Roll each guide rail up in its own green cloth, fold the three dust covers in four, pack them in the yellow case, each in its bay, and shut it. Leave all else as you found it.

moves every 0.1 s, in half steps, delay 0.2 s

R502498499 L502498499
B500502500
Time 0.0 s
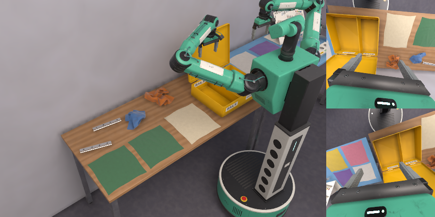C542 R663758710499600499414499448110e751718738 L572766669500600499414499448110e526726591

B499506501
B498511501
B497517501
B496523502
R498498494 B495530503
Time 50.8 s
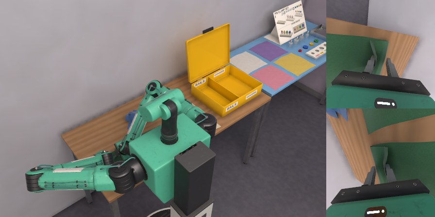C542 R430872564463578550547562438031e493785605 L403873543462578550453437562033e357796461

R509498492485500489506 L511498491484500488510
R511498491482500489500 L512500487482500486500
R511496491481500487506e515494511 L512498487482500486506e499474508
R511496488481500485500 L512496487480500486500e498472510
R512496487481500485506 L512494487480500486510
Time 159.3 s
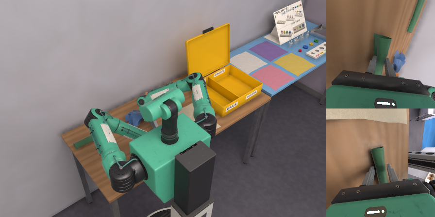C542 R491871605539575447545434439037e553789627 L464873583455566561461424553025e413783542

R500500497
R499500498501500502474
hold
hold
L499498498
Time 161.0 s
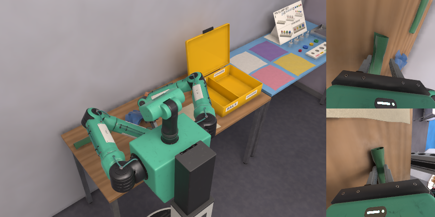C542 R491872604535582454549442435020e555787627 L465870581462577551453436561053e408780539

R502504499524500519500 L500498500472500480500
R502504499524500519500 L498498501473500478500
R502504499526500520500e527484497 L498500501473500478500e477506483
R500504497526500520500 L497500500474500480500
R499504498526500520500 L498498501473502478500
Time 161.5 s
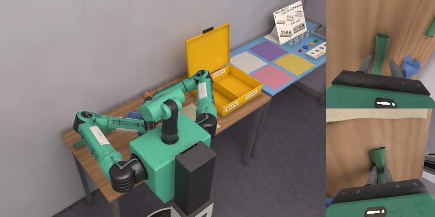C542 R492873603518596477558471424020e565782627 L465870581481595526443468575053e399780534

R500504497526502520500 L497498500473500478500
R500504497524502519500 L499504498473500478500
R500504497523500517500 L499512498474500480496
R499502498515500511500 L499520498485500489500
L499524498
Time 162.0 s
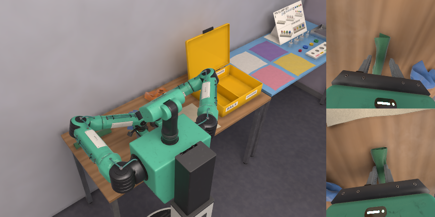C542 R492873603501600499561499421020e573781626 L465872581500600501440499580049e393786530

L499516498
hold
hold
L500498497500500500478
hold
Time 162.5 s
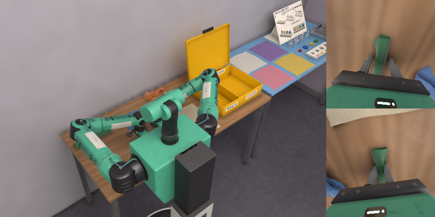C542 R492873603500600500561500421020e573781626 L465875581500600500440500580049e394789530

hold
hold
L500498497500500500490
L500498497500500500490
L500498500500500500490
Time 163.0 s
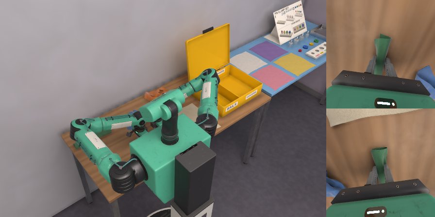C542 R492873603500600500561500421020e573781626 L465875581500600500440500580021e394789530

L500498500500500500490
L499498498502500499490
hold
hold
hold
